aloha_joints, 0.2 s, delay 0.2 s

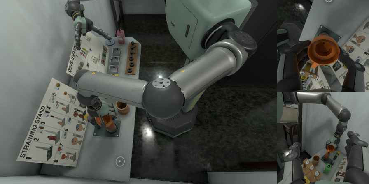R joints 54 52 -35 96 -66 53 118, 511 -118 1296, -18 98 -11, 92 21 33, 126, tips 0 -75 145, 23 74 147, 0 74 147, -23 74 147. L joints 106 21 -119 82 -71 17 -32, 605 160 1060, 0 3 -100, 100 -2 0, 78, tips 0 50 145, 23 -41 147, 0 -45 147, -23 -41 147. Torso joints 859. Base. Camera 500 470 1794, -13 -45 -88, -92 38 -6
[1.855, 0.368, -2.073, 1.427, -1.240, 0.297, -0.553, 0.62, 0.000, 0.050, 0.145, 0.023, -0.041, 0.147, 0.000, -0.045, 0.147, -0.023, -0.041, 0.147, 0.940, 0.907, -0.613, 1.683, -1.160, 0.921, 2.054, 1.00, 0.000, -0.075, 0.145, 0.023, 0.074, 0.147, 0.000, 0.074, 0.147, -0.023, 0.074, 0.147, 0.859, 0.000, 0.000, 0.000]

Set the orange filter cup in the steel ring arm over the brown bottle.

[1.863, 0.354, -2.086, 1.439, -1.220, 0.313, -0.538, 0.50, 0.000, 0.024, 0.142, 0.023, -0.033, 0.146, 0.000, -0.029, 0.145, -0.023, -0.033, 0.146, 0.938, 0.910, -0.612, 1.684, -1.160, 0.924, 2.054, 1.00, 0.000, -0.075, 0.145, 0.023, 0.074, 0.147, 0.000, 0.074, 0.147, -0.023, 0.074, 0.147, 0.859, 0.000, 0.000, 0.000]
